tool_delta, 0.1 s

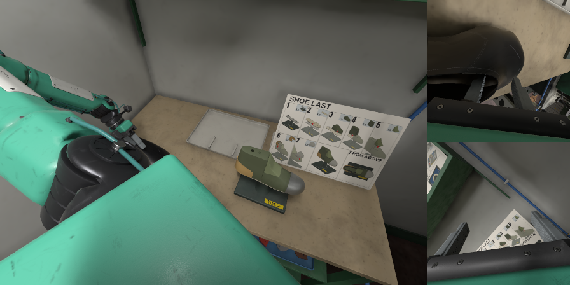R 573 313 119, 40 -7 91, 71 66 -26, 110. L -322 604 499, 49 84 -24, 77 -55 -34, 46. Base. Head 47 49. Camera 694, 0 76 65, 100 0 0

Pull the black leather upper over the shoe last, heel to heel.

R500500500500500500500 L500500503500500500500 B500500500
